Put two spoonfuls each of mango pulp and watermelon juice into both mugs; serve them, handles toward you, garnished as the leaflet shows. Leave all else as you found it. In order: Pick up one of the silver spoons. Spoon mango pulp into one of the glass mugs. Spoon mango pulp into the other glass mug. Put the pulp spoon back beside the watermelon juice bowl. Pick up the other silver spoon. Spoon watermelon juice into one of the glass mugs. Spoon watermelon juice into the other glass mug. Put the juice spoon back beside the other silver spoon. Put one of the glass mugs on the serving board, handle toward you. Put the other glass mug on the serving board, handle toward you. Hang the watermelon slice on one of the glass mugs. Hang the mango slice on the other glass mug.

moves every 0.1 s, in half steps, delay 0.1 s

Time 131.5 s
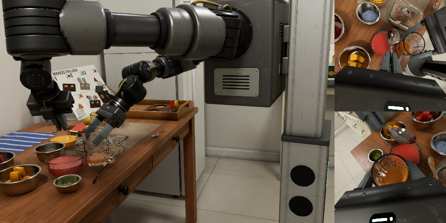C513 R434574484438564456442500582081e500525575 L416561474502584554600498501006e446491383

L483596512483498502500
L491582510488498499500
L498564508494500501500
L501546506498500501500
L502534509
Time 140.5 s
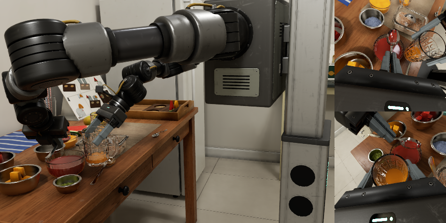C513 R434574484438564456442500582081e500525575 L412573476499571571600500501006e448502379

hold
hold
L502498500
L504494499500500502500
L509484498
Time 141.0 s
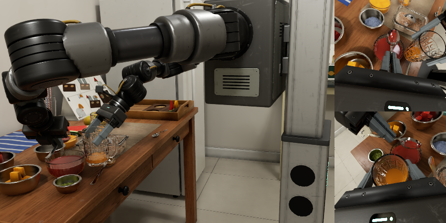C513 R434574484438564456442500582081e500525575 L412573476500571571600500501006e448502379

L515474497501500502500
L526462496
L534456494
L543454492
L549460491
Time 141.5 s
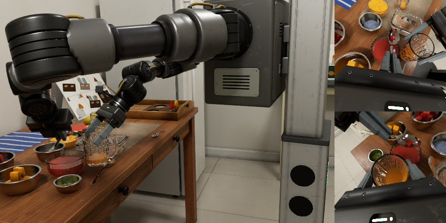C513 R434574484438564456442500582081e500525575 L416567475498570571600501501006e451500375

L556470488499500498500e523484472
L562480488499500496500
L562488488499500494500
L560496487499502494500
L549498491499502496500
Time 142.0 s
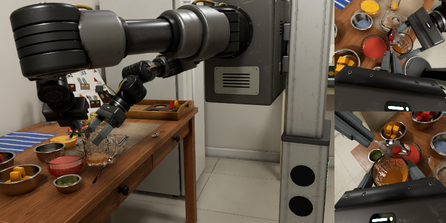C513 R434574484438564456442500582081e500524575 L430560473500571570600499501006e457497368

L539500493
L524500495500500500500
L513500499
L506496501490496491500
L508492502479492477500
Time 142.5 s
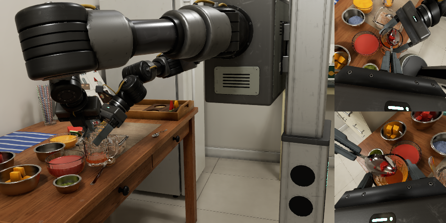C513 R434574484438564456442500582081e500525575 L438560471501571570600498501006e460497365

L505486503473488467500
L507486506470486462500e454466555
L505486505468486462500
L505486505468486462500
L504486507468488462500
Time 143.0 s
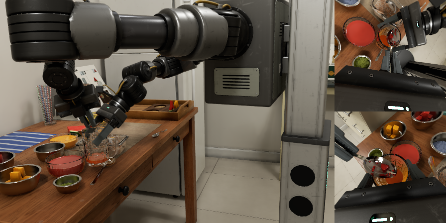C513 R434574484438564456442500582081e500525575 L440558472515582554595473513006e451491376

L502486509468488462500
L500486508468486462500
L500486508467486464500
L500488510471488467500
L500490510474490469500e475476570
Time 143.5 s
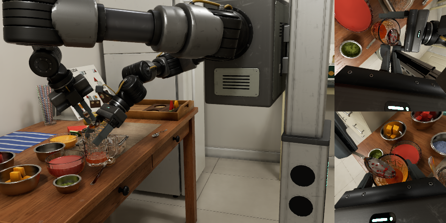C513 R434574484438564456442500582081e500525575 L440554473538586535580450534006e441486393

L501494506484494480500e486480542
hold
hold
hold
hold
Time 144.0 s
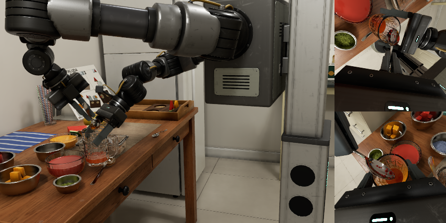C513 R434574484438564456442500582081e500525575 L440553475549583526570444544006e438482403

hold
hold
hold
hold
hold
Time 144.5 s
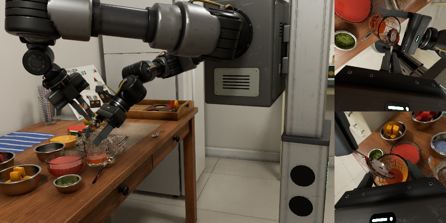C513 R434574484438564456442500582081e500525575 L440553475549583527570444544006e438482403

hold
hold
hold
hold
hold
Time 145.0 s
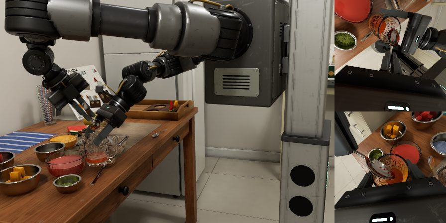C513 R434574484438564456442500582081e500525575 L440553475549583527570444544006e438482403

hold
hold
hold
hold
hold
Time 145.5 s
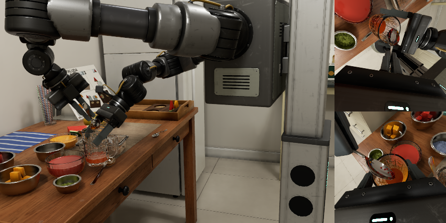C513 R434574484438564456442500582081e500525575 L440553475549583527570444544006e438482403

hold
hold
hold
hold
hold
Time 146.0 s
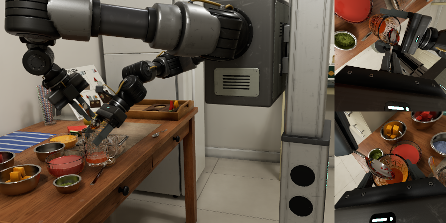C513 R434574484438564456442500582081e500525575 L440553475549583527570444544006e438482403

hold
hold
hold
hold
hold
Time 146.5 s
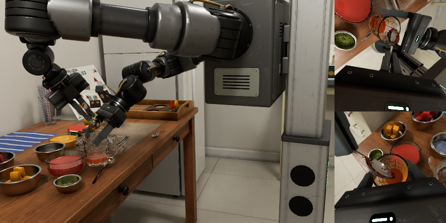C513 R434574484438564456442500582081e500525575 L440553475549583527570444544006e438482403

hold
hold
hold
hold
hold
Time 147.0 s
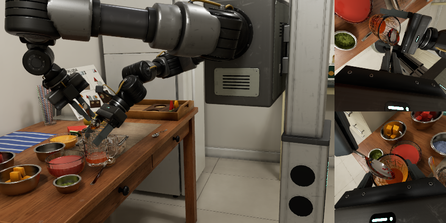C513 R434574484438564456442500582081e500525575 L440553475549583527570444544006e438482403

hold
hold
hold
hold
hold
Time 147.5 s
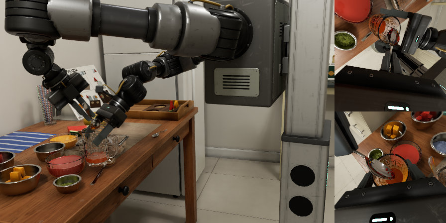C513 R434574484438564456442500582081e500525575 L440553475549583527570444544006e438482403

hold
hold
hold
hold
hold
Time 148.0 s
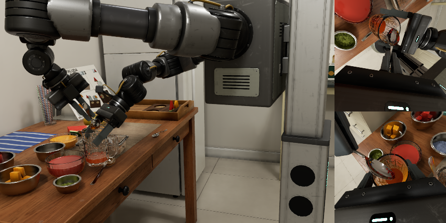C513 R434574484438564456442500582081e500525575 L440553475549583527570444544006e438482403

hold
hold
hold
hold
hold
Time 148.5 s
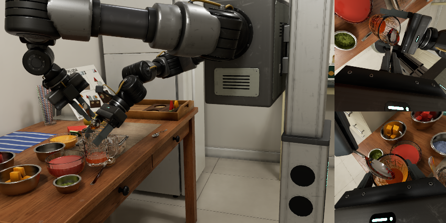C513 R434574484438564456442500582081e500525575 L440553475549583527570444544006e438482403

hold
hold
hold
hold
hold
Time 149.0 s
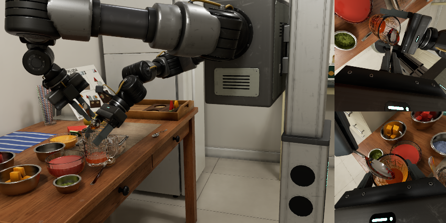C513 R434574484438564456442500582081e500525575 L440553475549583527570444544006e438482403

hold
hold
hold
hold
hold
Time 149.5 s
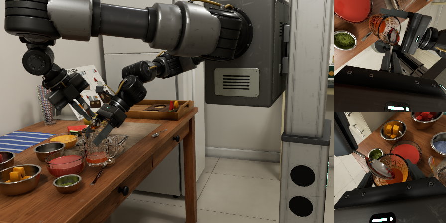C513 R434574484438564456442500582081e500525575 L440553475549583527570444544006e438482403

hold
hold
hold
hold
hold
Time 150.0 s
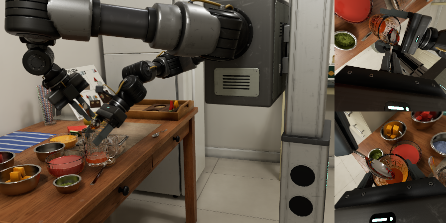C513 R434574484438564456442500582081e500525575 L440553475549583527570444544006e438482403

hold
hold
hold
hold
hold
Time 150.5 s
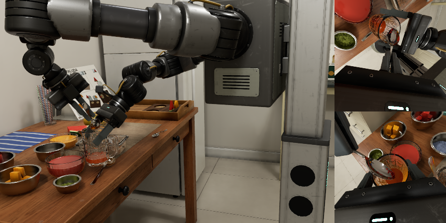C513 R434574484438564456442500582081e500525575 L440553475549583527570444544006e438482403

L499504496511506515500
L496506493524514530500
L492508490535520543500
L490510489540522548500
L486512491543524553500
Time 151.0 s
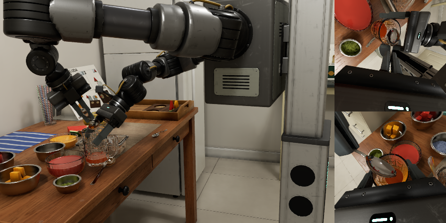C513 R434574484438564456442500582081e500525575 L439554474537586534582452531006e441484394

L481512494541522553500
L460510497532520547500
L436508501521516540500
L417508505511510531500e499502504
L412514508502506525500
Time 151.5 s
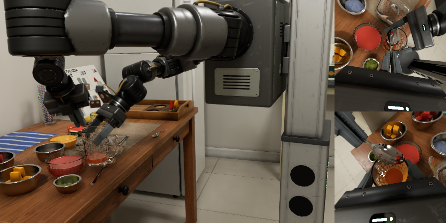C513 R434574484438564456442500582081e500525575 L430557472510583555599485504006e449491378

L424534511494504519500
L442562511487502513500
L464584512482500506500
L481594512481500502500
L491586512484500500500
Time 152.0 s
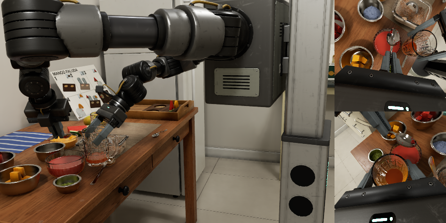C513 R434574484438564456442500582081e500525575 L414566474500585552600499501006e444492387

L496570509487500501500
L498554508491500502500
L500544508
L502536509498498500500
L502528509498498500500e494506517
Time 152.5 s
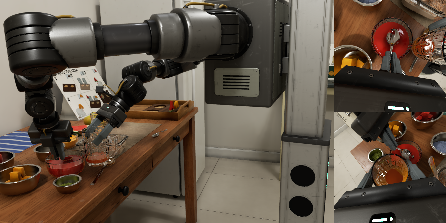C513 R434574484438564456442500582081e500525575 L412585477500591542600500500006e439499397

L503516507
hold
hold
L500490498508500500500
L502444492546500498500
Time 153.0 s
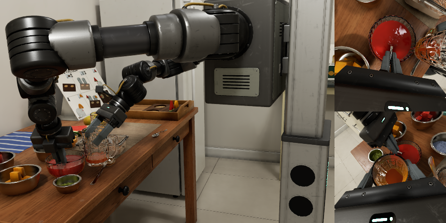C513 R434574484438564456442500582081e500525575 L412589478499591541600500501006e438500399

L502394484584500499500
L500386490571500502500
L501416506530500503500
L501444515500502500500
L500456498
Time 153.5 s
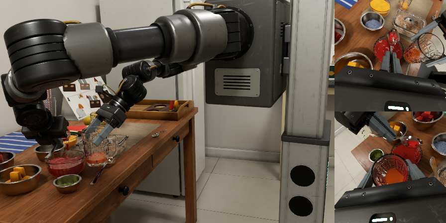C513 R434573483438564456442500582081e500525575 L412571476499568574600500501006e449502379

L501470486496500501500
L503484486
L501496494500500500500
hold
hold
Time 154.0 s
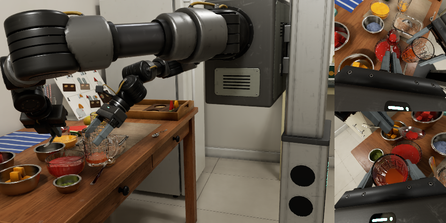C513 R434574484438564456442500582081e500525575 L412565475499570571600500501006e450499377

hold
hold
hold
hold
hold
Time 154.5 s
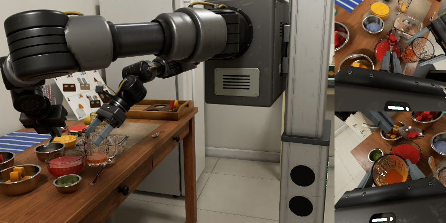C513 R434574484438564456442500582081e500525575 L412565476500570571600500501006e449499377

hold
hold
hold
hold
hold
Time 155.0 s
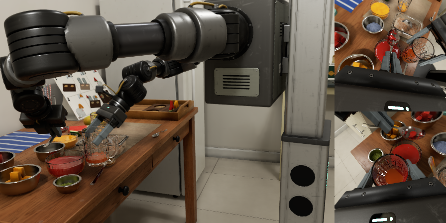C513 R434574484438564456442500582081e500525575 L412565476500570571600500501006e449499377

hold
hold
hold
hold
hold
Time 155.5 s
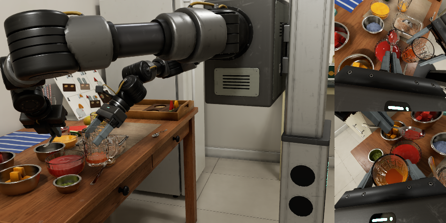C513 R434574484438564456442500582081e500525575 L412565476500570571600500501006e449499377

hold
hold
hold
hold
hold
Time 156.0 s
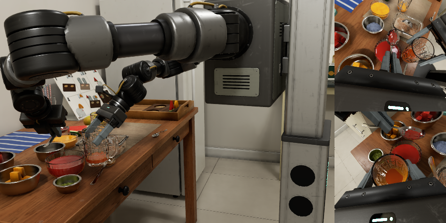C513 R434574484438564456442500582081e500525575 L412565476500570571600500501006e449499377

L504498499501500504500
L509494496501500506500
L524488493501500506500
L539480493
L558478491501500496500
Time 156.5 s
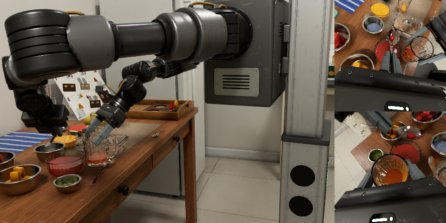C513 R434574484438564456442500582081e500525575 L414564475497570572600503501006e451498375

L571478488500500492500
L579484486498500489500
L579490486498502489500
L569496487
L554498490
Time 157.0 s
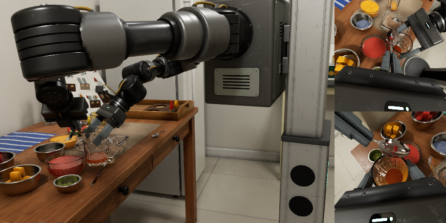C513 R434574484438564456442500582081e500525575 L430560472501570571600498501006e457498368

L534500494500500502500
L519500496
L510496500490496491500e488484509
L508492502479492477500
L505486503471488467500
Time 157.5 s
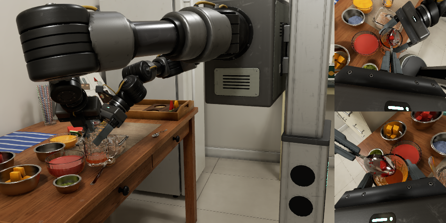C513 R434574484438564456442500582081e500525575 L439560471502572570600495502006e460497365

L505486505469486464500
L505486505467486464500
L505486505468488462500
L504486507468488462500
L502486509468486462500
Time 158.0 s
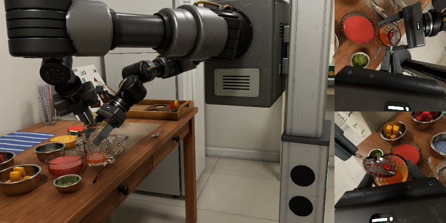C513 R434574484438564456442500582081e500525575 L440557471519584551593468517006e449490378

L502486511468486462500
L500486510470488462500
L500490508471488465500
L500492508474490471500
L501494504484494482500
